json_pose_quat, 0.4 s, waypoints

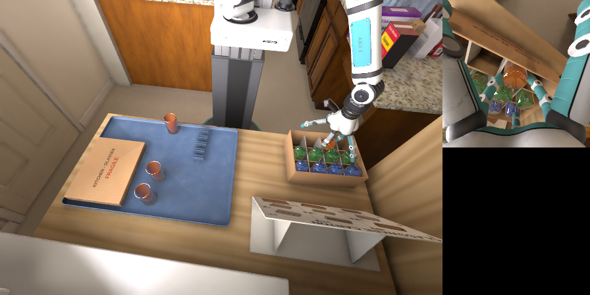R 433 433 891, 0 0 -100, 36 93 1, 158, tips 0 -118 127, 111 -36 129, 16 25 153, -69 95 129, -31 -11 153. Base. Camera 986 47 1552, -56 -6 -83, -14 99 2
{"arm": {"position": [0.433, 0.433, 0.891], "rotation": [0.001, 0.185, 0.983, 0.003], "gripper": 0.158, "thumb": [0.000, -0.118, 0.127], "index": [0.111, -0.036, 0.129], "middle": [0.016, 0.025, 0.153], "ring": [-0.069, 0.095, 0.129], "little": [-0.031, -0.011, 0.153]}, "base": [0.000, 0.000, 0.000]}

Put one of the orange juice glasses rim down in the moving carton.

{"arm": {"position": [0.430, 0.432, 0.890], "rotation": [0.001, 0.185, 0.983, 0.002], "gripper": 0.157, "index": [0.111, -0.036, 0.130], "middle": [0.012, 0.021, 0.152], "little": [-0.027, -0.008, 0.152]}}
